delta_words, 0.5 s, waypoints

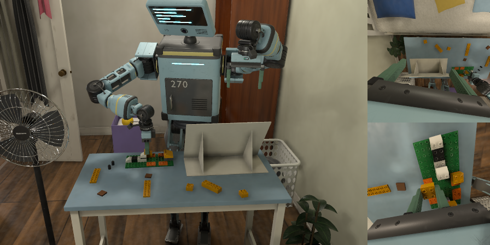R -190 737 1429, 0 100 0, -10 0 99, 31. L 237 316 1172, 0 100 0, -99 0 16, 110. Base. Camera 828, 0 38 93, 100 0 0

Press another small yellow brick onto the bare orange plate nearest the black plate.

R right 8 down 41 near 2 tipaway 0 close 31 L right 0 B500500500
